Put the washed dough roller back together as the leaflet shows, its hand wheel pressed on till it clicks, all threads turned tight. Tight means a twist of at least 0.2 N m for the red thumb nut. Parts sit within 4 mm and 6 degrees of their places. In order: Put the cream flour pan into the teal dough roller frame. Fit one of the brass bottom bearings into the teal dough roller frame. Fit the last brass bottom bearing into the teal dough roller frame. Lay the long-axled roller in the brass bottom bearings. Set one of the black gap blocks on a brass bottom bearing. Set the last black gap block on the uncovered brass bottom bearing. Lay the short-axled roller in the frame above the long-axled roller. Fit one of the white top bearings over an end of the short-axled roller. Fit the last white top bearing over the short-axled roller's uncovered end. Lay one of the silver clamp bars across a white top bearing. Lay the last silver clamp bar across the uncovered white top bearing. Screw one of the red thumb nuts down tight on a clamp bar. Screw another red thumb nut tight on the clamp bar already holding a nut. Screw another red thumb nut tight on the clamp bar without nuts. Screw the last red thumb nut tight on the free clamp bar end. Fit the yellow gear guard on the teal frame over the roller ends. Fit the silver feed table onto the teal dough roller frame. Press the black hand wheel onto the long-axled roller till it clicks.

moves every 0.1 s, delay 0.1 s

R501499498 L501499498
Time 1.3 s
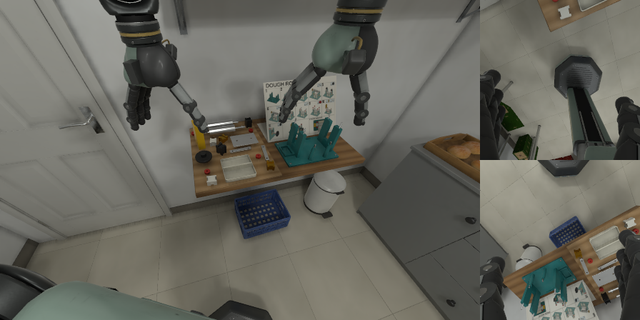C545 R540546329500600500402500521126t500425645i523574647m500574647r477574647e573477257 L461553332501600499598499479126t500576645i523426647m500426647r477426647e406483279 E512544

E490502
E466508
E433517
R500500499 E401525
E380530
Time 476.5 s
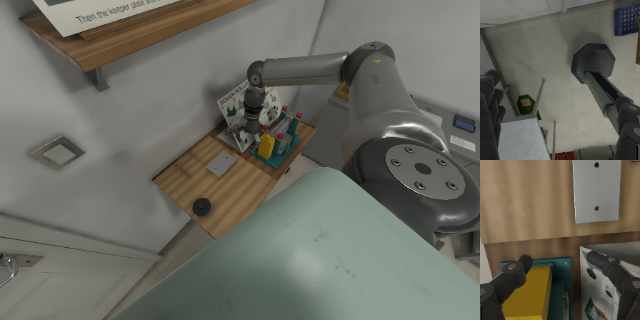C557 R501656373492599491422499563069t500456645i523602630m500543647r477602630e568557353 L369548211501600499580499559126t500576645i523426647m500426647r477426647e421481156 E464556

R459519486505499496500t500488500m500512500
R461522487505500495500r500502498
R464526488505500496500
R475532492504499498500e464515499
R488534495
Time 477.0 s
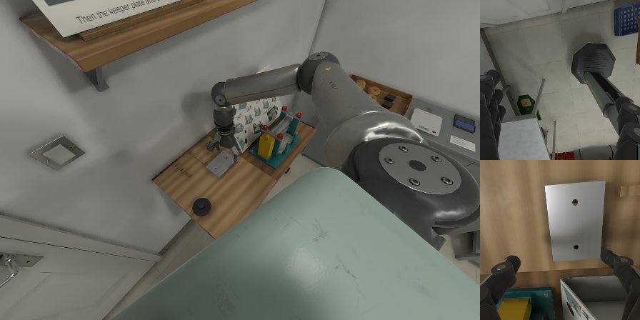C557 R482668367500600499422500562095t500443645i523602629m500556647r477601631e548564355 L369548211501600500580499559126t500576645i523426647m500426647r477426647e421481156 E464556

R497521498
hold
R501499500
hold
Rt500507500i500495504m500505500r500502498
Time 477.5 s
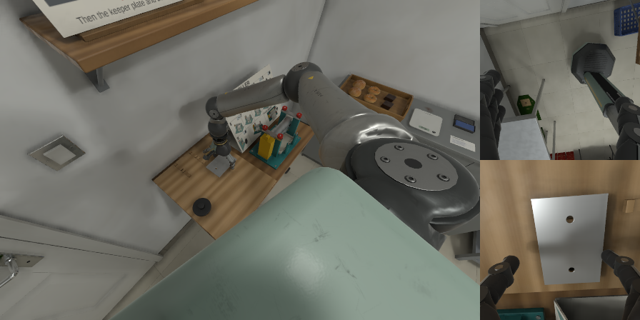C557 R478677365500600500421500561096t500442645i523602629m500556647r477601631e542568354 L369548211501600500580499559126t500576645i523426647m500426647r477426647e421481156 E464556

Ri500492506m500500501r500495504
Ri500492506m500500501r500492506
Rt500505500i500492506m500500501r500492506
Rt500504500i500492506r500495504
Ri500491505m500502500
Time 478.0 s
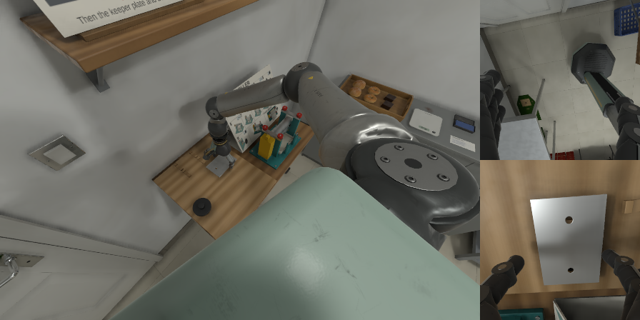C557 R478677365500600500421500561091t500449645i523593636m500558648r477589640e542568354 L369548211501600500580499559126t500576645i523426647m500426647r477426647e421481156 E464556

Ri500491505m500503500
Ri500491505r500499501
Rt500500499r500498501
Ri500494503m500503500
Rt500499500i500493503r500501499
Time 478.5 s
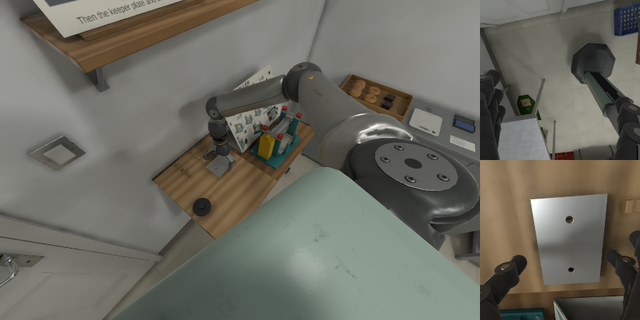C557 R478677366500600500421500561092t500452645i523582643m500561648r477588641e542568354 L369548211501600500580499559126t500576645i523426647m500426647r477426647e421481156 E464556

Ri500494503
Rt500501500m500503500r500504498
Rt500503500
Rt500503499m500503500
R502500499t500503499m500503500r500501499
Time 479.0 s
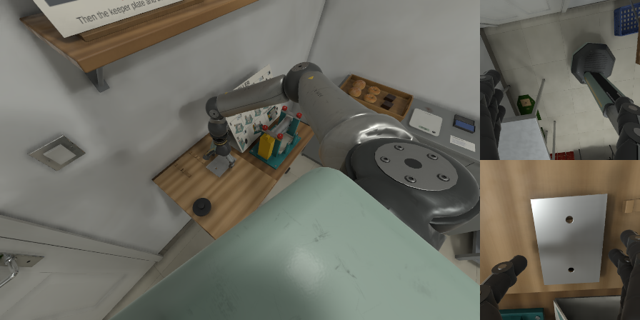C557 R478677366500600500421500561095t500453644i523575646m500566648r477587642e542568354 L369548211501600500580499559126t500576645i523426647m500426647r477426647e421481156 E464556

R502500500m500503500r500499501
Rt500503499m500503499r500497501
Rt500501499m500504499r500496502
Rt500501500
Rt500499500r500495502
R501505499m500502500
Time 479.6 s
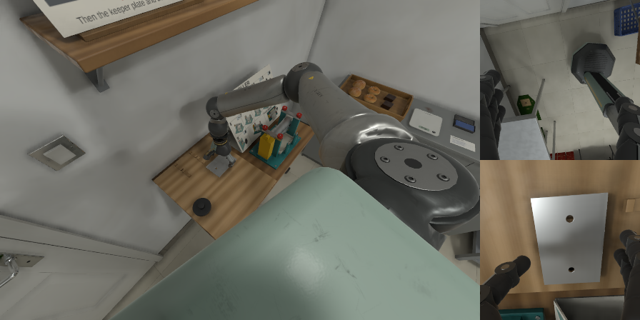C557 R478678366500600500421500561098t500456643i523574646m500572647r477583643e542568354 L369548211501600500580499559126t500576645i523426647m500426647r477426647e421481156 E464556

R501515499500501500500r500495502
R502520500t500501500m500501500r500495502
R501518500t500501500r500495502
R501512500
hold
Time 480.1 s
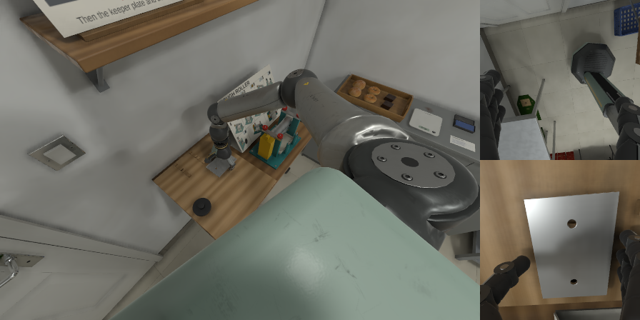C557 R478685366500600500422500562100t500456643i523574646m500574647r477576646e540573353 L369548211501600500580499559126t500576645i523426647m500426647r477426647e421481156 E464556

R501500499
hold
hold
Rt500514500
hold
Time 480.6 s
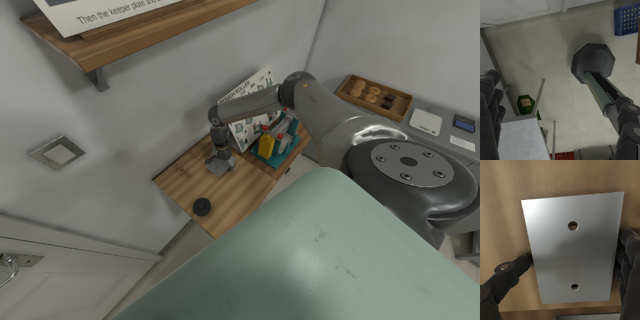C557 R478686366500600500422500562100t500457643i523574646m500574647r477574647e540573353 L369548211501600500580499559126t500576645i523426647m500426647r477426647e421481156 E464556

Rt500514499
Rt500513499
Rt500513498i500499500
Rt500513498i500498501m500498500r500498501
Rt500513498i500495502r500496501
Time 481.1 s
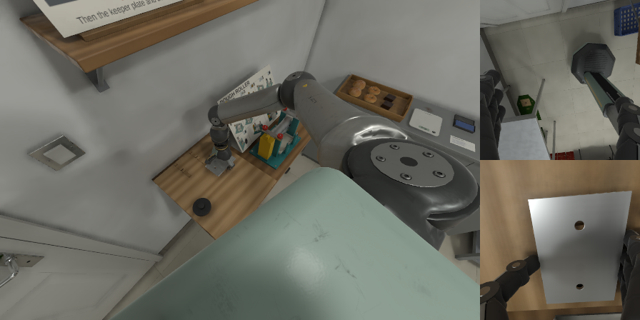C557 R479687366500600500422500562089t500470644i523576645m500576646r477576646e540573353 L369548211501600500580499559126t500576645i523426647m500426647r477426647e421481156 E464556

Rt500513497i500493503m500496501
Rt500513497i500491504m500492503r500494502
Rt500513497m500493503r500491504
hold
hold
R501481499
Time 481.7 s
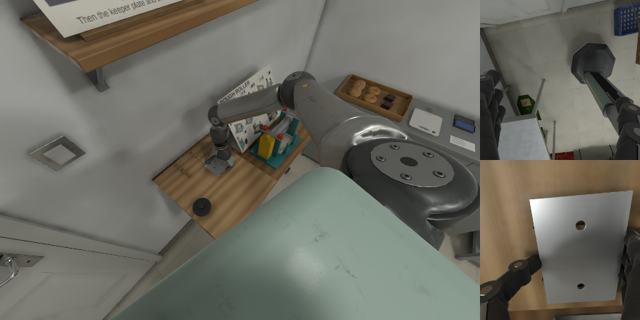C557 R478686366500600500422500562088t500471644i523577646m500576645r477577646e540573353 L369548211501600500580499559126t500576645i523426647m500426647r477426647e421481156 E464556

R501461499
R501448500e511472506
R504446499e511471505
R510446502e515471504
R520452504e523470502
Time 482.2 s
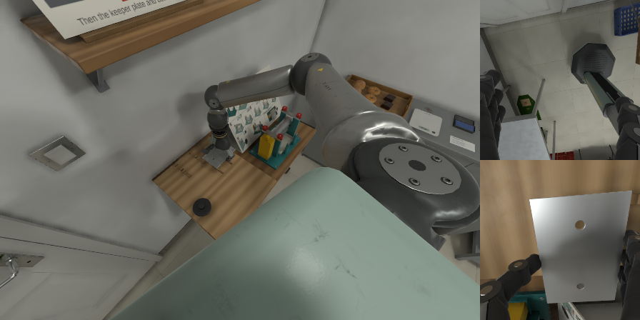C557 R479664366500600501422499562088t500470645i523576646m500576646r477576646e546563355 L369549211501600500580499559126t500576645i523426647m500426647r477426647e421481156 E464556

R533462506e532470499
R545473508
R551481510
R552487510
R553489510
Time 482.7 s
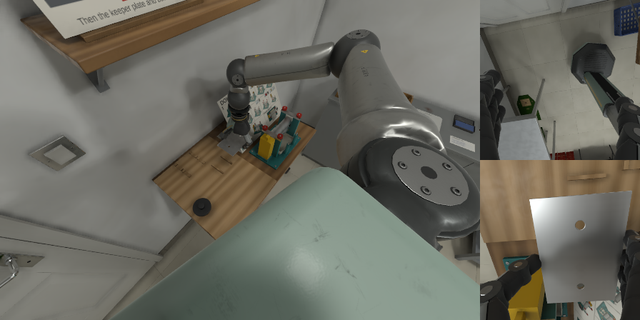C557 R500648371500600501422499562088t500470645i523576646m500576646r477576646e565551354 L369549211501600500580499559126t500576645i523426647m500426647r477426647e421481156 E464556

R553489510
R552490511
R552492510
R552494510
R553495510500501500500
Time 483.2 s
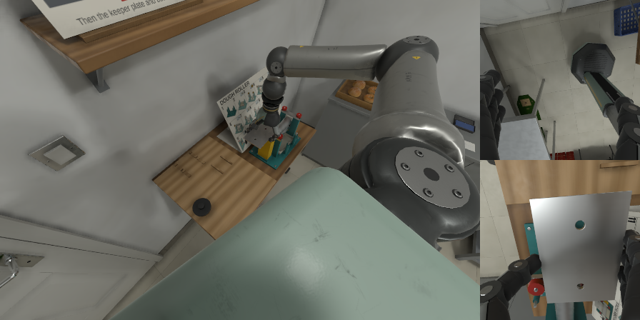C557 R529643377500600500422500562088t500470645i523576646m500576646r477576646e589550344 L369548211501600500580499559126t500576645i523426647m500426647r477426647e421481156 E464556

R553497510
R553499511
R552499511
R553500511
R551505510
